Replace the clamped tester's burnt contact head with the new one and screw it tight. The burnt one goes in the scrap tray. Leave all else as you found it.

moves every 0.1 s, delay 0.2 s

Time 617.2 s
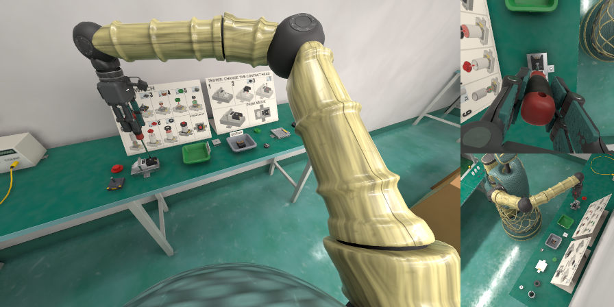C541 R419569369498600499521499402030e540514352 E494541

R500501500500448500500e498520510
R500500500500448500500
R500500499500448500500e497519508
R500499499500449499500
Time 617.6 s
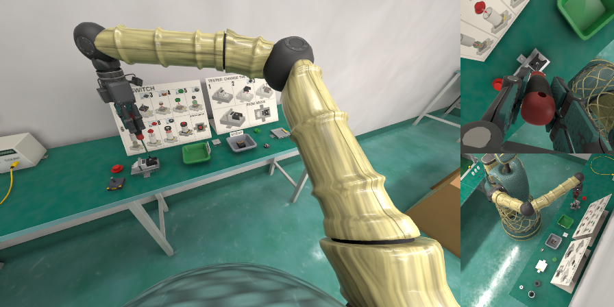C541 R420569369499600498585500447030e539523356 E494541

R499500500500449499500e495516506
R499500499500449500500
R500501500500448500500e496515505
R500499500500448499500
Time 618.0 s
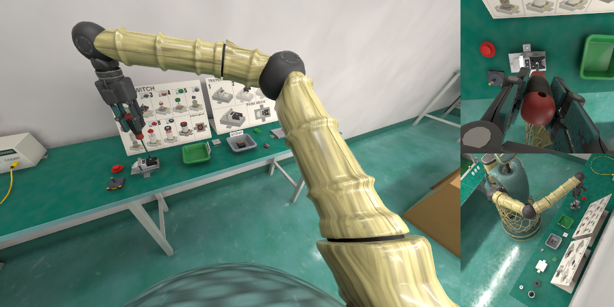C541 R420569369500600498598500522030e538530359 E494541

R500500500500449499500e495514504
R500499499499449500500
R500500500499449499500e497513504
R500500500500463500500
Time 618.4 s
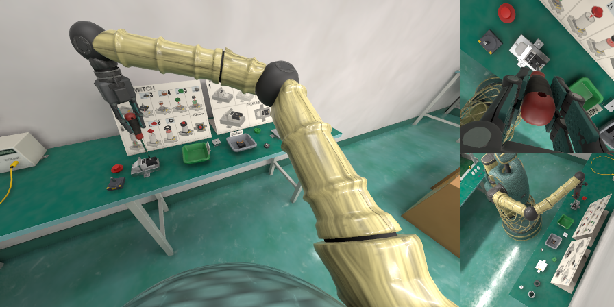C541 R420568369502600499554500584030e536535361 E494541

R500501500500483500500
R500499500
hold
hold
